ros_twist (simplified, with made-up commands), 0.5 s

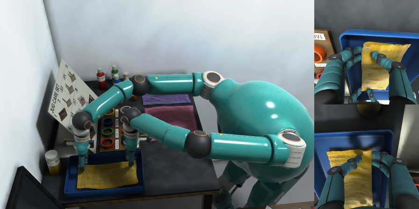R 724 -242 35, 14 -2 -99, -36 -93 -4, 22, tips 0 -20 145, 12 19 146, -12 19 146. L 538 -168 35, 10 -2 -99, 37 93 2, 22, tips 0 20 145, 12 -18 147, -12 -19 147. Base. Camera 880 784 1110, -35 -71 -61, -89 46 -3

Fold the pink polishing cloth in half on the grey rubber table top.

right_twist: {linear: {x: -0.002, y: 0.002, z: 0.039}, angular: {x: 0.00, y: 0.00, z: 0.00}}
right_gripper: {position: 0.022}
right_thumb: {thumb_x: 0.000, thumb_y: 0.000, thumb_z: 0.000}
right_index: {index_x: 0.000, index_y: 0.000, index_z: 0.000}
right_middle: {middle_x: 0.000, middle_y: 0.000, middle_z: 0.000}
left_twist: {linear: {x: -0.001, y: -0.003, z: 0.036}, angular: {x: -0.02, y: 0.00, z: 0.00}}
left_gripper: {position: 0.022}
left_thumb: {thumb_x: 0.000, thumb_y: 0.000, thumb_z: 0.000}
left_index: {index_x: 0.000, index_y: 0.003, index_z: 0.000}
left_middle: {middle_x: 0.000, middle_y: 0.000, middle_z: 0.000}
cmd_vel: {linear: {x: 0.000, y: 0.000}, angular: {z: 0.000}}
